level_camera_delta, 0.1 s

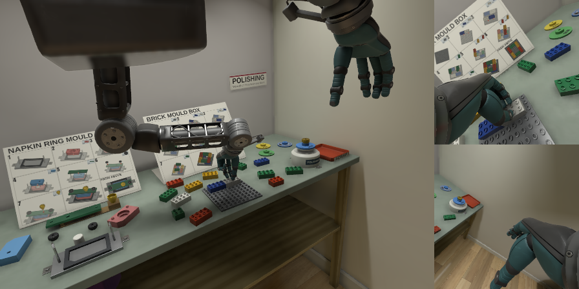R 261 75 453, 0 100 0, 87 0 50, 96, tips 15 -12 123, 21 106 124, 4 106 125, -13 107 122. L 16 390 779, 0 100 0, 45 0 -89, 11, tips 15 -34 123, 23 -61 125, 6 -61 124, -10 -40 64. Base. Camera 430, -3 32 95, 100 9 0

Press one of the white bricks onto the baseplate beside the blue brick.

R500500500 L495516496500500500496t500498500i500502500m500501500r500500497 B500500500
